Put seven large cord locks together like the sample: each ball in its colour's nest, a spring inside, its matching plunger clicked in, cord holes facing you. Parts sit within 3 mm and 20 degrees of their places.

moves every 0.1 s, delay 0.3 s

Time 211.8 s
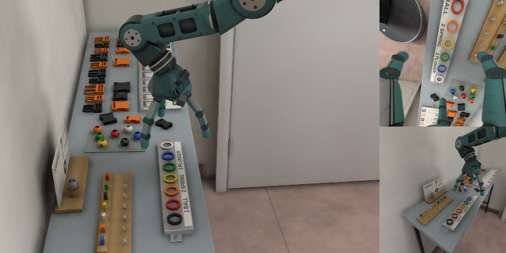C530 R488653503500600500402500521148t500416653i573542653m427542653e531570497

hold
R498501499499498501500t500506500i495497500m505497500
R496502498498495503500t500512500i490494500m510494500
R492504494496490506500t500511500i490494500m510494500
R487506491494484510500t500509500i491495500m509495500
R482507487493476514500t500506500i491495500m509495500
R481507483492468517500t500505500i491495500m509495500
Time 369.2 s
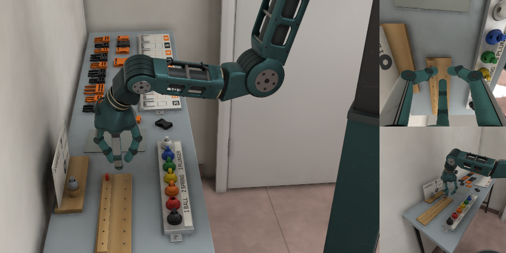C530 R456667491501600500590499457023t500480652i517510653m483510652e535615500

hold
hold
R500508500t500503500i497498500m502499500
R500515500t500505500i495497500m507496500
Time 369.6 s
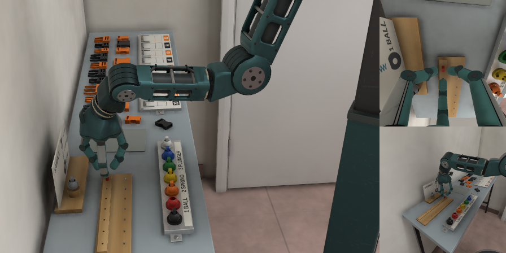C530 R450670490500600500591500458024t500480652i517510653m483510652e530613499

R501513500t500505500m504498500
Rt500505500i495497500m504498500
Rt500505500i496498500m504498500
R500500500t500503498i495497497m505497498
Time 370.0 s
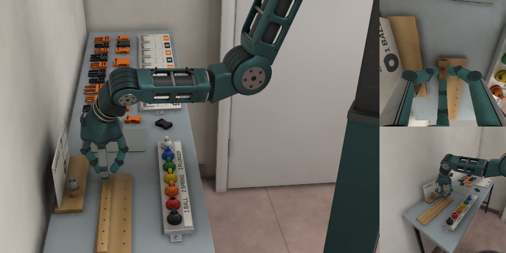C530 R450674490500600500591500458018t500482652i515509653m485509652e530613499

Rt500506497i491495495m509495496
Ri493496496m506496497
Rt500505498
R500499500t500503499i495497498m503498498
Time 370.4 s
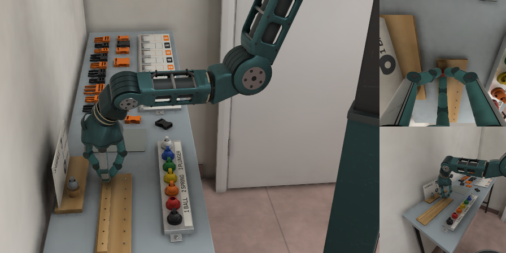C530 R450675490500600500591500458008t500488652i511506653m489506652e530613499

R500493500
R502486499
R512479493t500504498
R523477486500499500500
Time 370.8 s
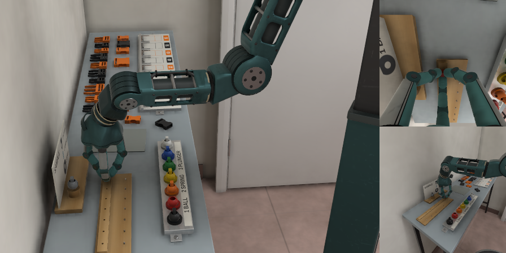C530 R450675490500600500591500458006t500488652i510506652m491505652e530613499

R536484478
R546493472500499500500t500505498i494496497m505497498
R550498469500498499500i493495496m506496497
R550500469i493495496
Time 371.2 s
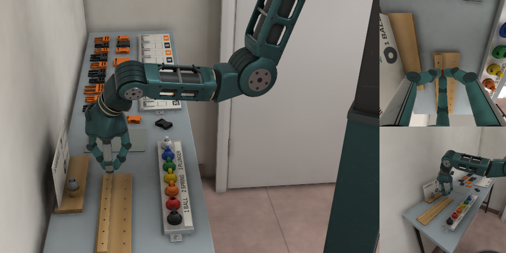C530 R455667487500600500591500459006t500488652i510506652m490506651e534614499

R547501471500499499500i493495496
R542501474t500506497i493495496
R530502480500499499500i493495496m505496497
R519504488
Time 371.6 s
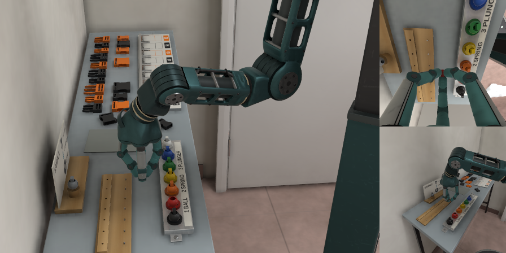C530 R475665474500600500592500461006t500488652i510506652m491505652e548617500

R509503495t500504498i495495497m504497498
Rt500503498i496496497m503498498
R499500499499500500500i496496497
Ri496496497
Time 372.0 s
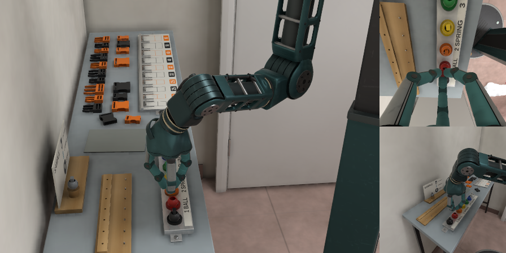C530 R489666466500600501592501462006t500488652i510506652m491505652e554618502

R500500500i496496497m503497498
R500501500i496496498m503497499
R500505500i496496498m503497499
R501508499i496496498
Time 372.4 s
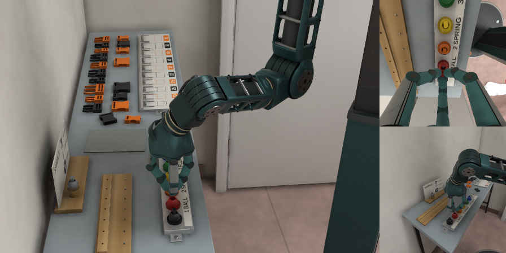C530 R490666465500600500592500462006t500488652i510506652m491505651e554618503

R501509499i496496498m503497498
R500509500i496496498m503497498
R500507500i496495497m503497498
R500505500i496495497m503497498
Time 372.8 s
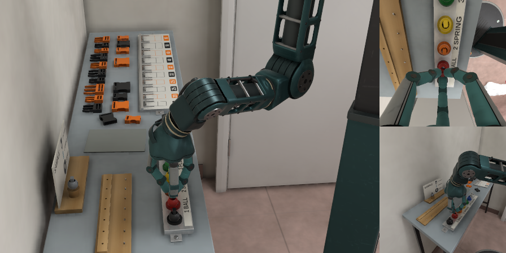C530 R490668465500600500592500462006t500488651i510506652m491505652e554618503

Ri496495497m502497498
Ri496495497m502497498
Ri496495497m502497498
Ri497495498m503497499
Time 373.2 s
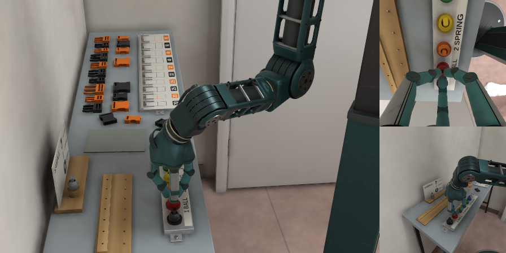C530 R490671465500600500592500462006t500488651i510506652m491505652e554618503

Rt500503499i497497498m502498499
R500500500500501500500t500501500i499499500m501499500
R500500500500502500500t500499500i501500500m499500500
Rt500499500m499501500
Rt500498500i502501500m498501500
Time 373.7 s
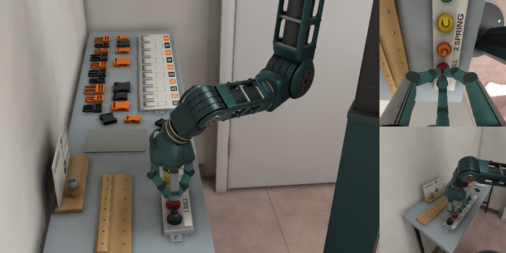C530 R490671465500600500592500462006t500488652i510506652m491505652e554618503

Rt500497500i502501500m497501500
Ri503502500m497502500
Rt500498500i503502500m497502500
R500499500i503502500m497502500
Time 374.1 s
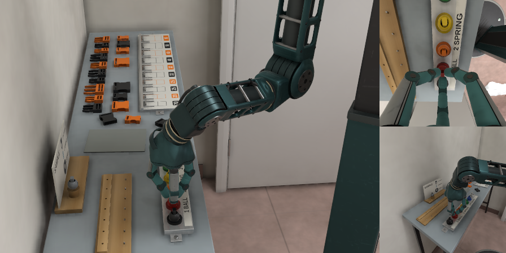C530 R490671465500600500592500460009t500486652i511506652m489506652e554618503

R500493500t500499500
R500488497500501500500
R501488484500509500500
R502492472500516500500t500499500
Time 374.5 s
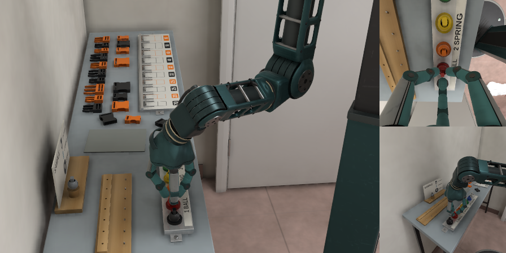C530 R490671465500600500592500460017t500483652i514508652m486508652e554618503

R502498472500516500500
R502503480501512500500
R501503490
R500501497500502500500
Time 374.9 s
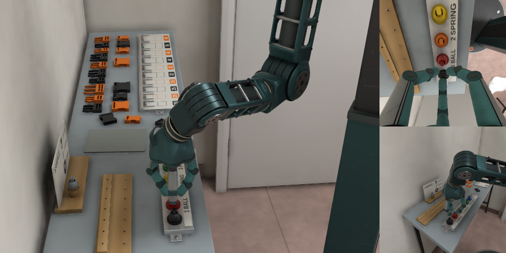C530 R490666459500600500586500449019t500482652i516509652m485509652e550617498

hold
hold
Rt500502500i498499500m501499500
Rt500504500i496498500m503498500
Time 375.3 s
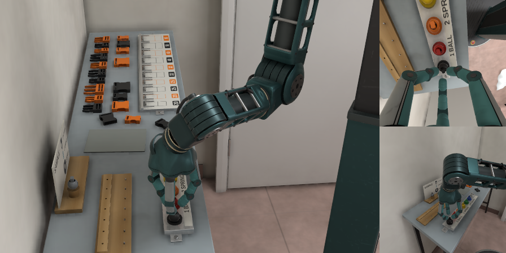C530 R491667453499600501580501440019t500482652i516509652m485509652e547616493

hold
Rt500504500i496498500m503498500
Rt500504501i496498500m503498501
Rt500504501i496497500m503498501
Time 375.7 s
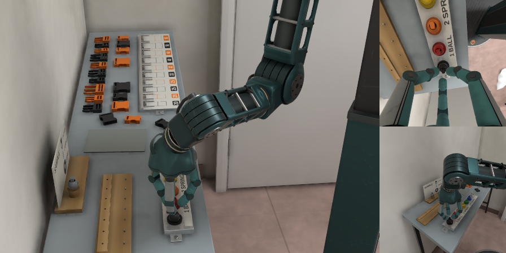C530 R491667453500600500580501440016t500484652i514508652m486508652e547616493

Rt500505500i495497500m504498500
Rt500506500i495497500m505497500
Rt500505500i496497500m505497500
Rt500503499i498499499m503498499
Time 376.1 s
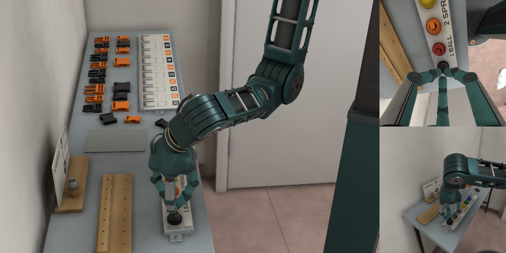C530 R491667453500600500580501440007t500489653i510506653m489506653e547616493

Rt500506497i493496496m506496496
Ri492496496
hold
hold
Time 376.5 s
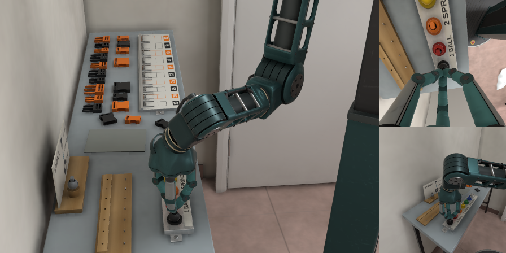C530 R491667453500600500580501440000t500493653i506504654m493504653e547616493

hold
R501502500
R501505500
R501508501i494496496
R501508501
R501509501t500508496i490494494m510494495
R501509501500500499500t500511494i486492492m513493492
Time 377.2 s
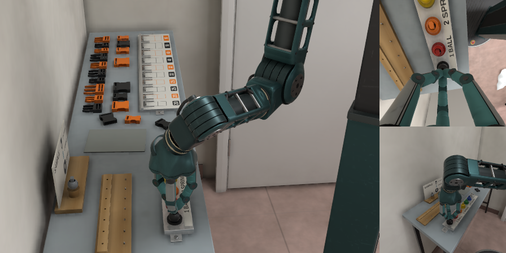C530 R491669453500600500580501440000t500493653i506504653m493504653e547616493

R501504501
R500499500m513493493
R499496500
R499493500
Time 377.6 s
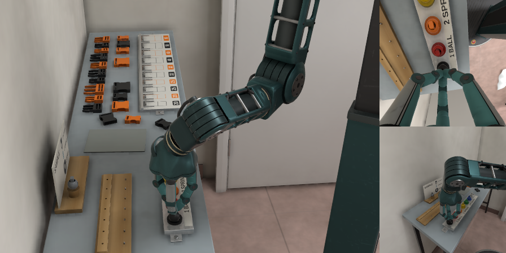C530 R491669453499600500580501440000t500493653i506504653m493504652e547616493

Rt500510495i487493492m511494493
Rt500511495i486492492m512493493
hold
hold
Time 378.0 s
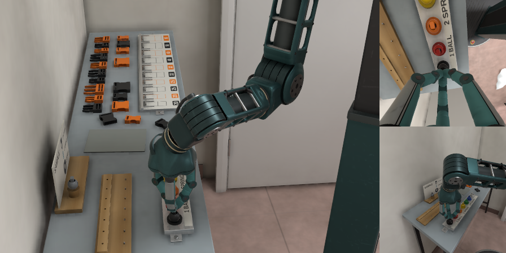C530 R491667453500600500580500440000t500493653i506503653m494504653e547616493

R499499505m512493492
R499498512
R499499520t500505497i493496496m505497497
R498500525i494497496
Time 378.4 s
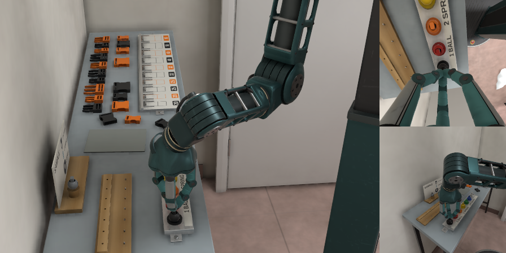C530 R491667453500600500580500440000t500493653i506503654m493504653e547616493

R498502522t500505497
R498502515t500505497
R499502508
R500501502
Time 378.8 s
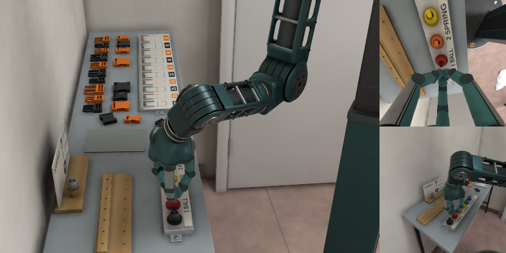C530 R490667462500600500580500440000t500493653i506504653m493504653e550617497

Rm505497497
Rt500504498i494497497
hold
R500502500
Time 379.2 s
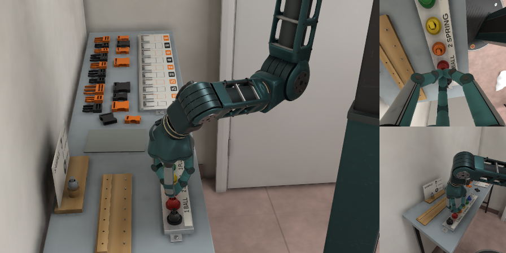C530 R490667465500600500580500440000t500493653i507504653m493504653e551617500

R500505500
R501508501
R502508501
R502508502t500507496i491495494m509495495
R502508501t500510495i487492492m512493493
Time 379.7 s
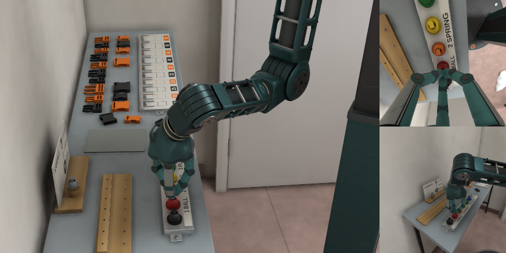C530 R490669465500600500580500440000t500492653i507504653m493504653e551617500

R501504501
R500499501t500510495
R499496500t500511495
R499493501m512493493
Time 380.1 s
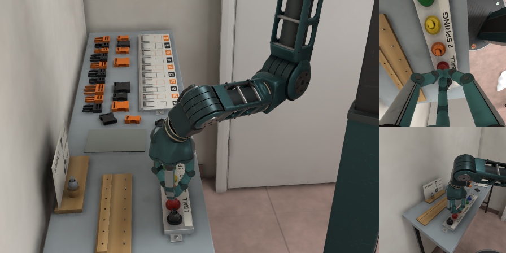C530 R490669465499600500580501440000t500493652i506504653m493504652e552617500

R500493506i487493493m511494494
R500496512i486492492m512493493
R499499519
R498501524
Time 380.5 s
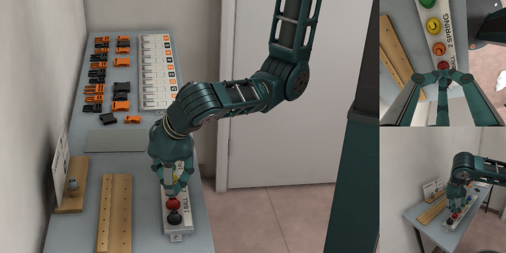C530 R490667465500600500580500440000t500493653i506504653m493504653e551618500

R498502522
R499502516
R500501508t500505498i493496497m505497498
Ri494497497
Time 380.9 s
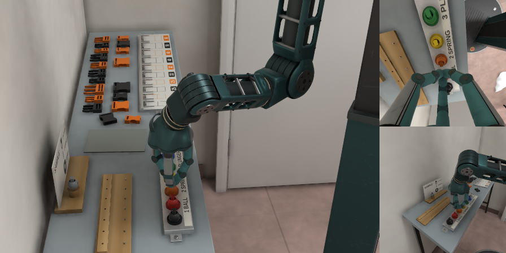C530 R489667474500600500580500440000t500493653i506503653m493504653e554618503

Rt500505497m505497497
Rt500505497
R499501500
R499503500
R500505500
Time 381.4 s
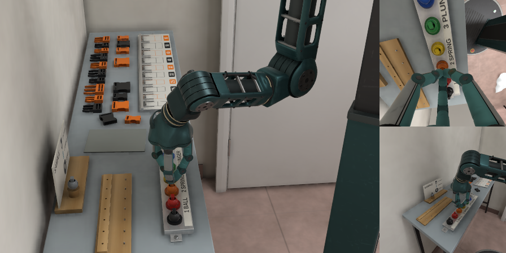C530 R489667477500600500580500440000t500492653i506504654m493504653e556618505

R501507501i494497496
R501508501t500504497
R501508501t500508496i491495494m509495495
R501508501t500511494i487493492m512493492
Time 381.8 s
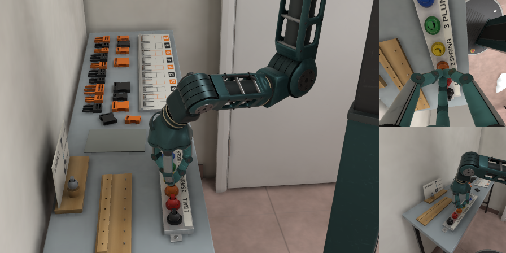C530 R489669477500600500580500440000t500492653i506504654m493504653e556618505

R500504501t500511495m512493493
R500499500
R499495500i487492493
R499493501t500511495m512493493
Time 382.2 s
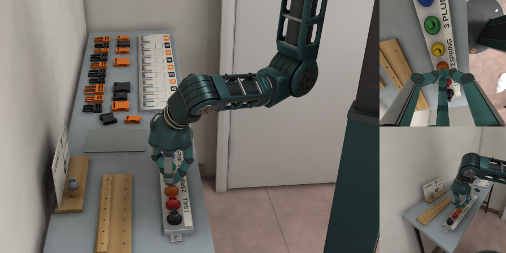C530 R489669477499600500580501440000t500493652i506504652m493504652e556618505

R499494506i486492492
R500497512
R499499519
R498500524
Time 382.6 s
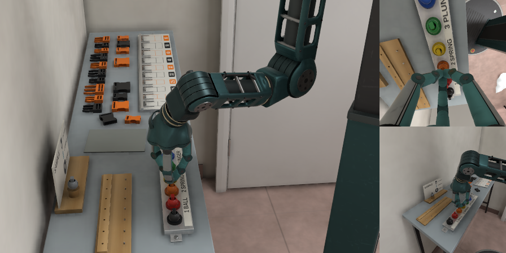C530 R489667477500600500580500440000t500493653i506504653m493504653e556618505

R498502522
R498502516t500508496i490494494m509495495
Rt500504498i494497497m505497498
R500500502
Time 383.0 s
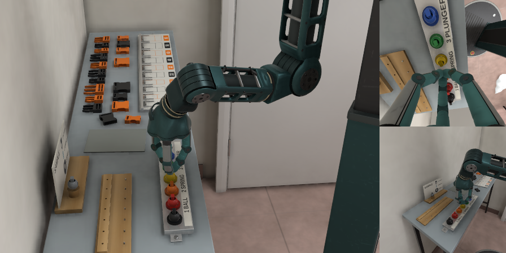C530 R488667486500600500580500440000t500493653i506503653m493504653e559618507

R500500500t500504497m505497497
hold
R500501500
R500503500
R500505500
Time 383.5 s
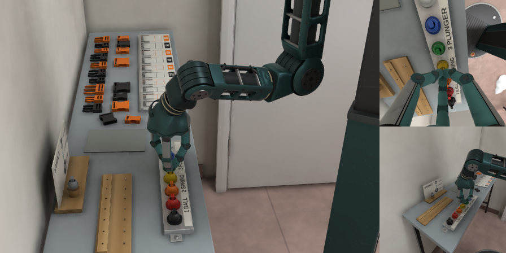C530 R488667489500600500580500440000t500492653i506504654m493504653e560618507

R500505500i494497497
R500503500
R501503500500505500500t500508496i491495494m509495495
R500503500500509500500t500511495i487493492m512493493
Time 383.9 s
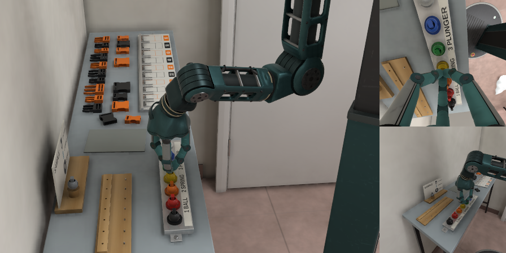C530 R488669489500600500580500440000t500492653i506504653m493504653e561618507

R500503500500511500500
R500503500500511499500
R501505500500508499500i487492492
R502507501t500511495i486492492m512493493
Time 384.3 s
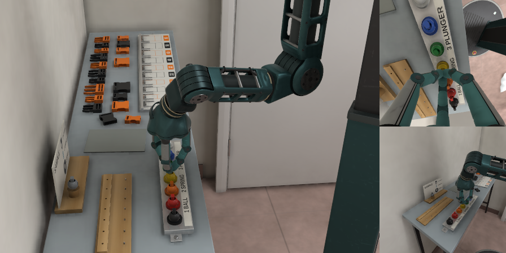C530 R488669489499600500575501433000t500493653i506504653m493504653e560618507

R502509501
hold
R501504500
R500500500
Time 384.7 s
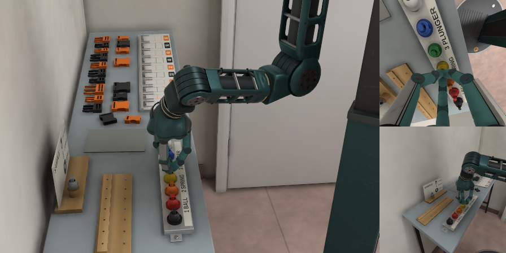C530 R488669489499600500568501427000t500493653i506504653m493504653e558618506

R499496500
R499494501
R500494506500497500500
R500496512500495500500
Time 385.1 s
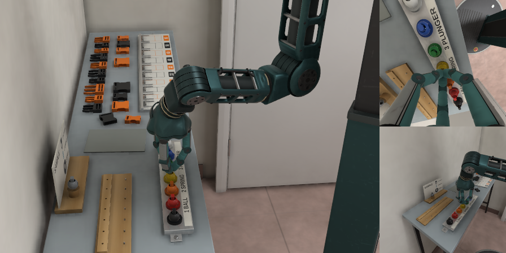C530 R488669489500600500568500427000t500493653i506504653m493504653e558618506

R499499519500492500500
R497500524500490500500
R498502522500491500500
R498502516500493501500
